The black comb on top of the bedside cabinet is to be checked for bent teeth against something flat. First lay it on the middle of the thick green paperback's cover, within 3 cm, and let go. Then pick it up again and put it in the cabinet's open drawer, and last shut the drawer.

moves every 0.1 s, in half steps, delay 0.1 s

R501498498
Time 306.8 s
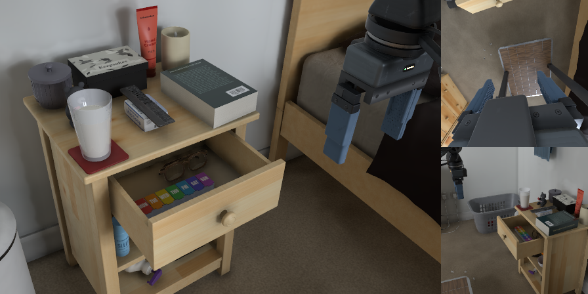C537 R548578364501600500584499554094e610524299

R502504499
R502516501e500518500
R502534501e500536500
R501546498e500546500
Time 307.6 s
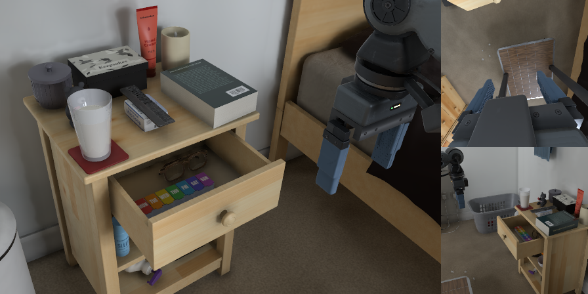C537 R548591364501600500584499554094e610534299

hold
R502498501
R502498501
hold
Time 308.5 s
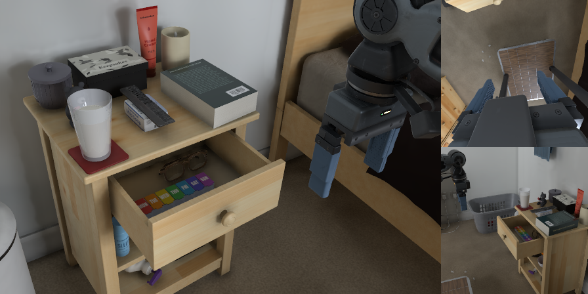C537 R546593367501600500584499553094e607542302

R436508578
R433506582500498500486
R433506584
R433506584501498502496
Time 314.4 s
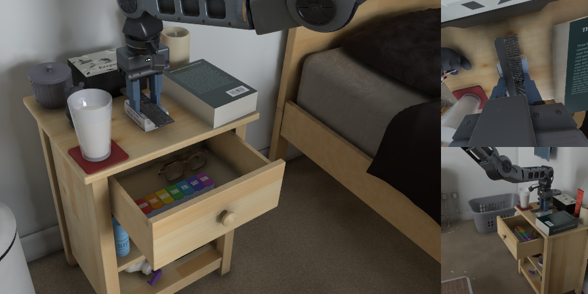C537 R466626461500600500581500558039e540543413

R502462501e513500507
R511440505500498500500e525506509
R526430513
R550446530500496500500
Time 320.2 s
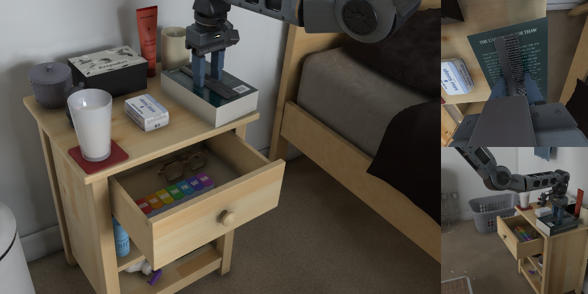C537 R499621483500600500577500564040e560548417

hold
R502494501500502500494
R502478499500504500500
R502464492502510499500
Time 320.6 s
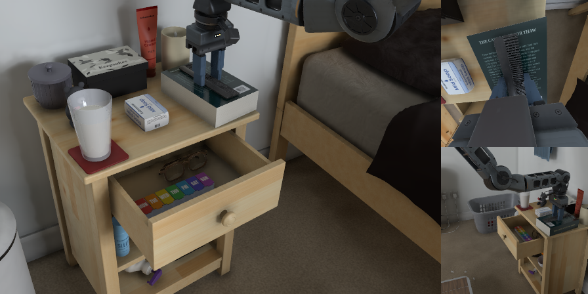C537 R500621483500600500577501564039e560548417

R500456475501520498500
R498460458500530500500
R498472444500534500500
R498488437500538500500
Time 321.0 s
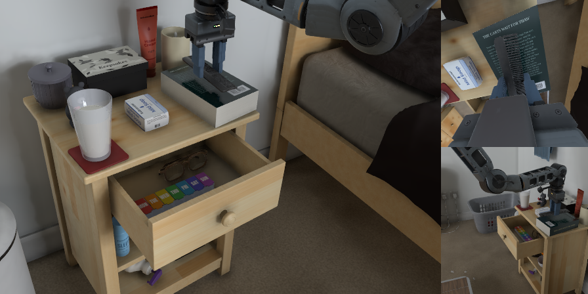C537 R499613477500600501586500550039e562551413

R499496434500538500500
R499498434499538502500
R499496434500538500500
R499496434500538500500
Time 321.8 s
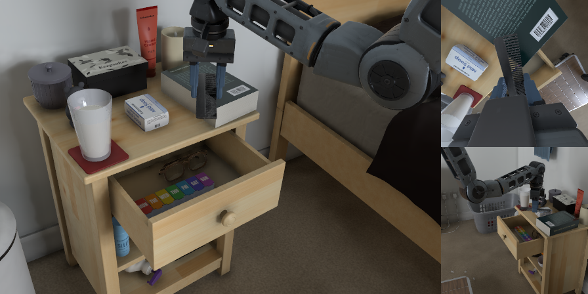C537 R499613450500600501600500497039e566561391

R499498434498538501500
R500498436498538499500
R499504440500538500500
R500510446500538500500
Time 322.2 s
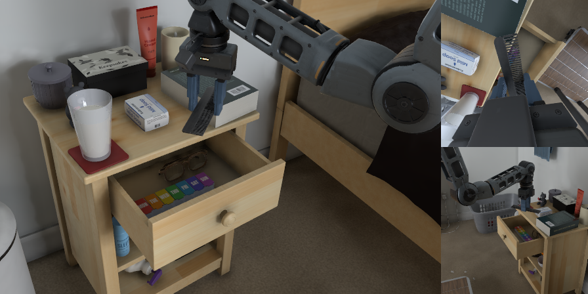C537 R499613437500600500595500469039e568564381

R500518452500538500500
R500526461500538500500
R500536469500538500500
R500544477500538500500
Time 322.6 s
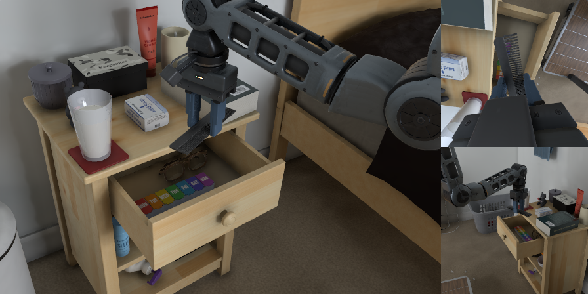C537 R499618427500600500583500444039e570566373

R501554488499538502500
R502562494499536502500
R501564498500530500500
R501558498502522501500
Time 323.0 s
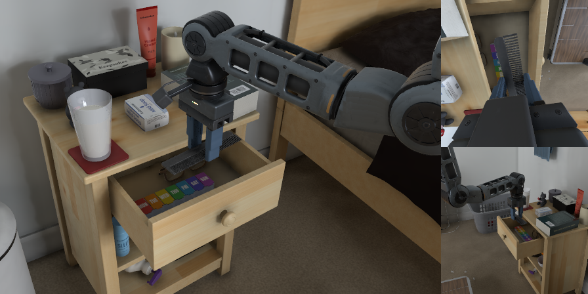C537 R499630425500600500565500424039e571566371

R501544498502512501500
R501530498
R500514500
hold
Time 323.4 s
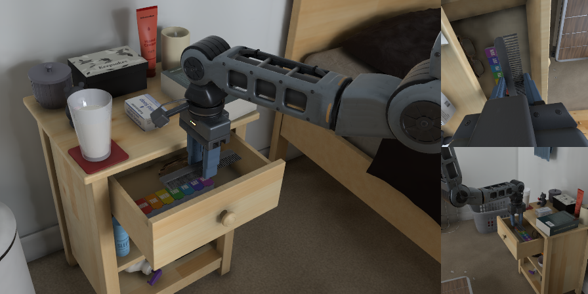C537 R499640425500600500559500419039e570566372

R500498500
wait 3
R505514497496500499500
R505536495493502496500
R506558493493502494500
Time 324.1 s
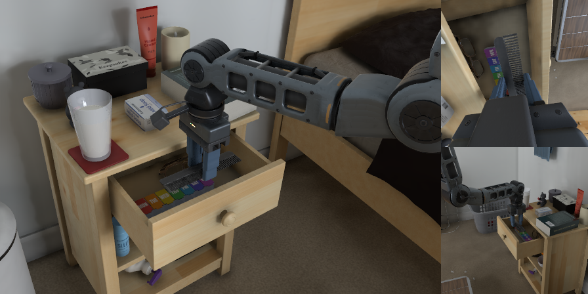C537 R499641425501600499559499420039e570566373

R506572493495500497500
R505572495496500499500
R503564497
R500552500
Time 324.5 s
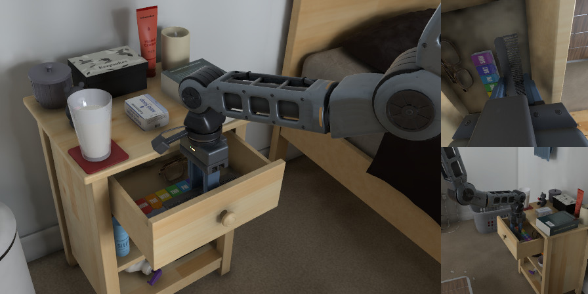C537 R500656423504600495559494419039e567564378

R502542501
R502528501
R502518499
R500508500
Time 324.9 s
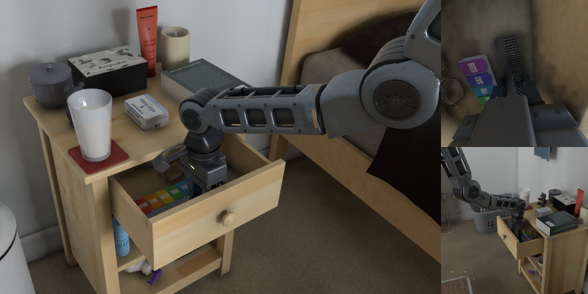C537 R500666423504600495559494419039e563563382

R500504500
hold
hold
hold
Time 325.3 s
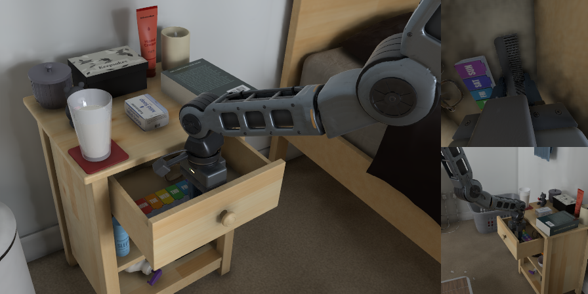C537 R500667424503600495559494419039e562563383

R500500500
R500502500500500500510
R500500500500500500508
hold
hold
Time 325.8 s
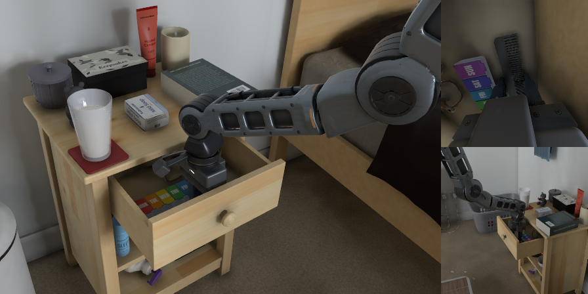C537 R500668424504600495559494419039e562563384

hold
hold
R501496498
R501480498
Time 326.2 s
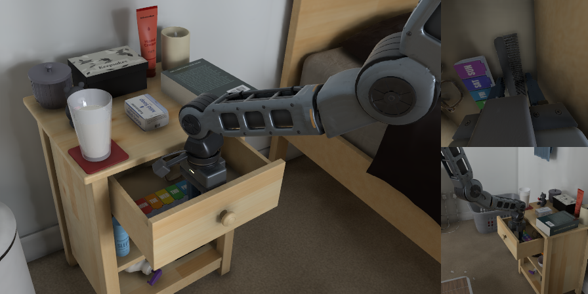C537 R500668424503600495559494419047e562563384

R501460498
R501430498
R500408500
R500392500
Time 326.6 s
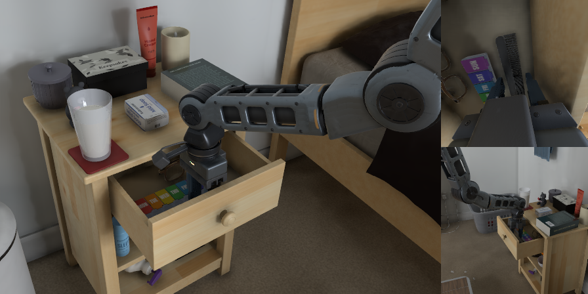C537 R500660423503600495559494419047e565564380

R503392495502500501500
R516400477509500504500
R530422458516500510500
R541456436523500516500e559500360
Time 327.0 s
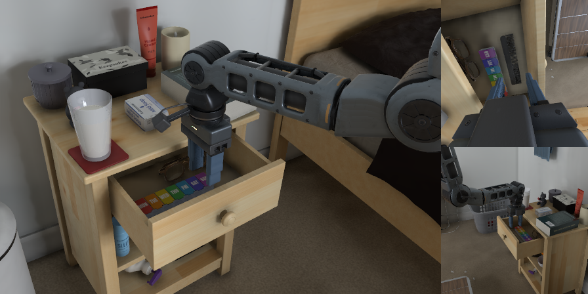C537 R501639422502600498559497419047e571566370

R550488426528500520500
R552504421531500523500
R554510421531500523500
R552530427530500520500
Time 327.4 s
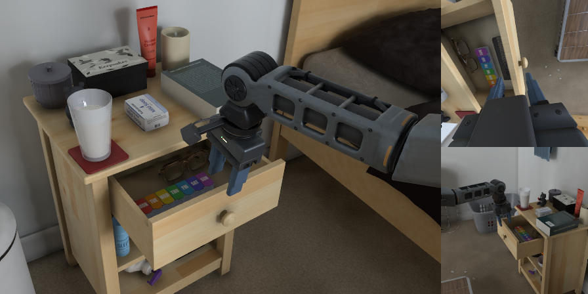C537 R510635408488598516558520421047e584564340

R546552435526500517500
R532572457517500513500
R517584475509500506500
R503578495
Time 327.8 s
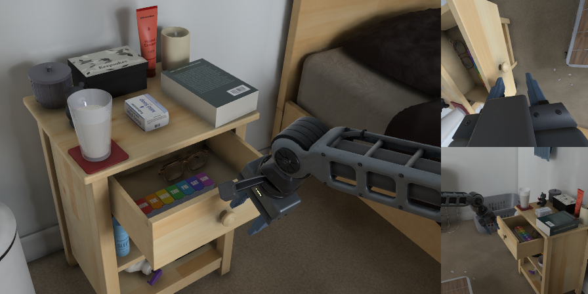C537 R520645395476592533554540426047e595556320

R497562503502500501500
R493536511
R490516516e493512525
R493502513
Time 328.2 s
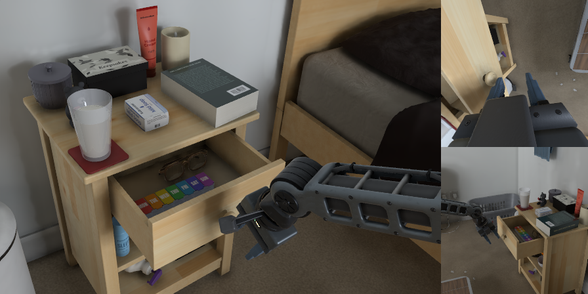C537 R520659396475591534554542427047e591558324

hold
hold
hold
R494498507
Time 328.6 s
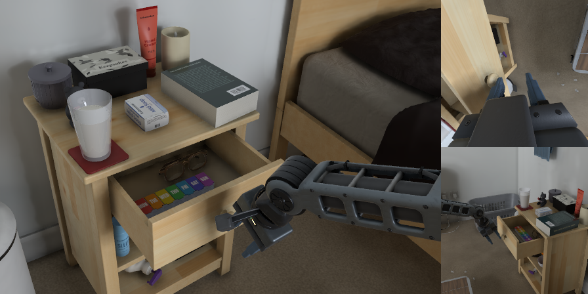C537 R518659397475591534554542427047e591559326

R487498517
R483498526
R476498535
R464498552
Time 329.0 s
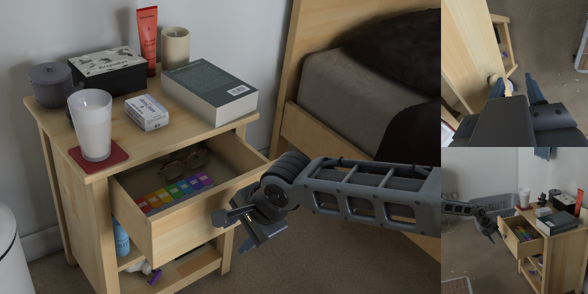C537 R516659400476591534554542427046e590560329

R456498565
R450498572
R450498574
R453498570
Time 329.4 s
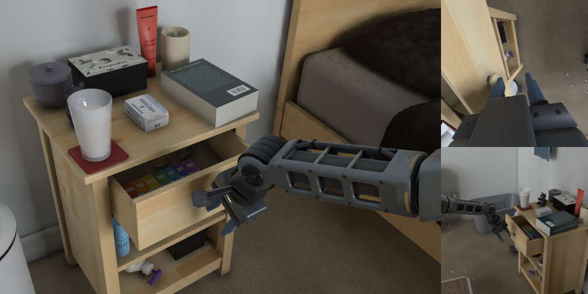C537 R507659412476591534554542427046e584564339

R456498567
R459498562
R465498555
R471498546
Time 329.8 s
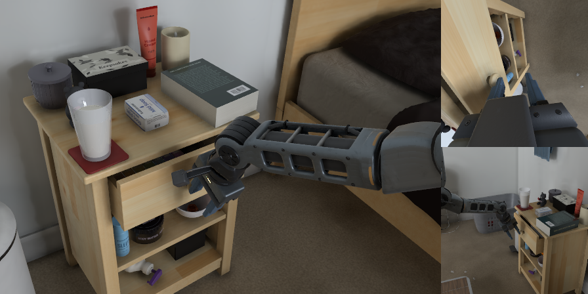C537 R499659424475591534554542427046e578566353

R475498539
R481498532
R487498526
R488498522
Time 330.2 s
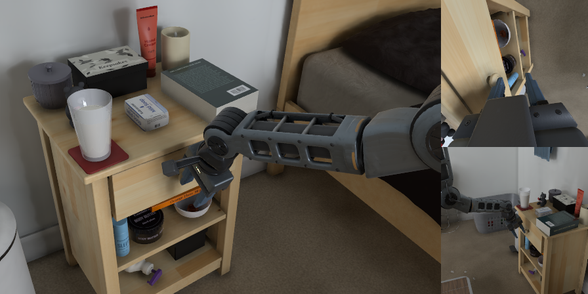C537 R494659430475591534554542427046e575566362

R491498520
R491498518
R492498516
R494498517
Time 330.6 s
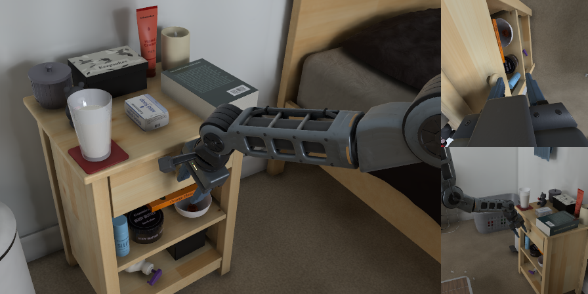C537 R492659432475591534554542427046e573566365

R494498515
R495498513
R497498512
hold
hold
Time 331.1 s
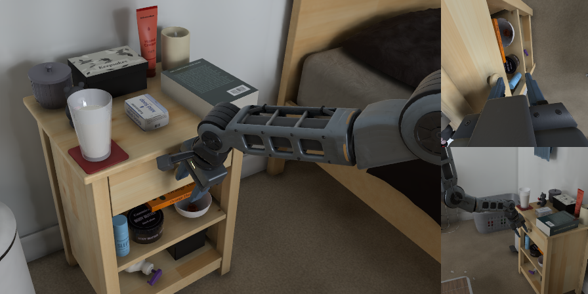C537 R492659433475591534554542427045e573566367

R507498496
R520494480502502501515
R534480455
R544464435500500500537
R543448439
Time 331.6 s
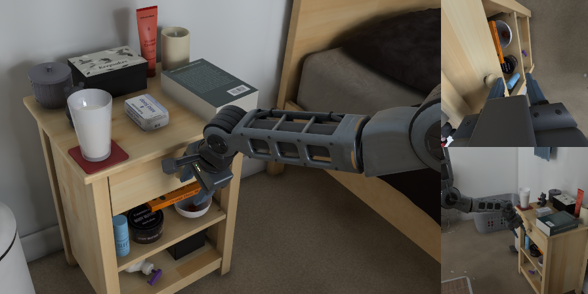C537 R496658429475591535553543427048e576566360

R535440451500500500537
R525448467
R516464479
R508480492
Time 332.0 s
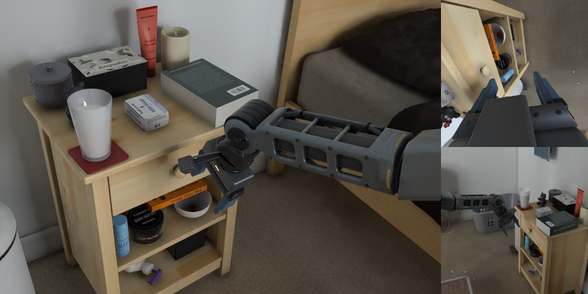C537 R503648418475591534554542427084e582565343

hold
hold
hold
hold
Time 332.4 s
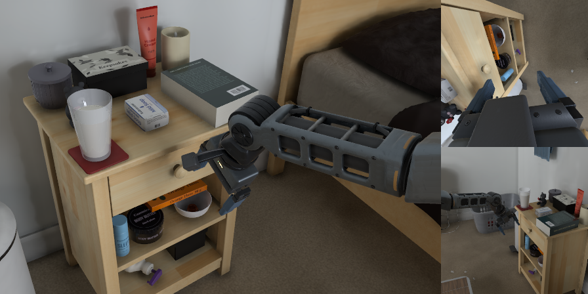C537 R504646417475591534553542427094e583564341

hold
hold
hold
hold
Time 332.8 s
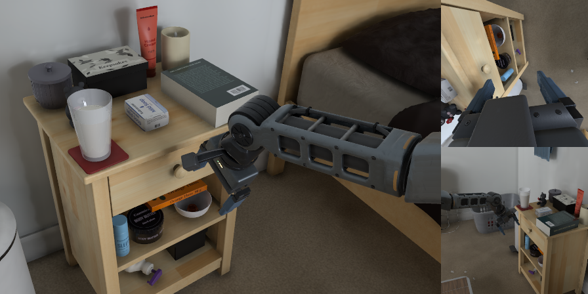C537 R504646417475591534553542427094e583564341

hold
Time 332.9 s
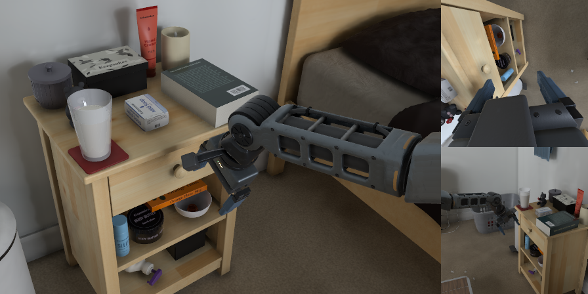C537 R504646417475591534553542427094e583564341

R501496498
done
